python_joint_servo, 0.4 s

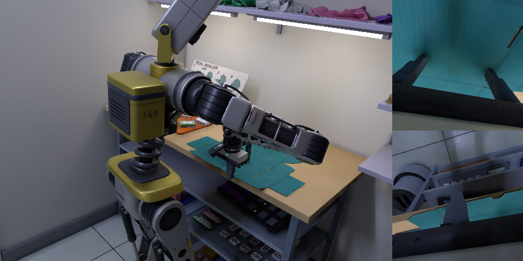R joints 64 39 -101 131 -130 83 -88, 277 -101 26, 12 3 -99, -9 100 2, 0. L joints 72 18 -99 91 -119 75 -96, 446 31 17, 18 2 -98, -9 100 0, 109. Torso joints 452. Base. Camera -516 -812 660, 59 70 -40, 78 -62 8
right.servo_j([1.120, 0.672, -1.769, 2.285, -2.276, 1.442, -1.531])
right.gripper.move(0.000)
left.servo_j([1.256, 0.310, -1.721, 1.580, -2.069, 1.313, -1.678])
left.gripper.move(0.109)
torso.move(0.452)
base.move(0.000, 0.000, 0.000)

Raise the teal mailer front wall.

right.servo_j([1.192, 0.821, -1.673, 2.283, -2.148, 1.237, -1.711])
left.servo_j([1.235, 0.307, -1.737, 1.557, -2.076, 1.293, -1.692])
left.gripper.move(0.110)
torso.move(0.451)
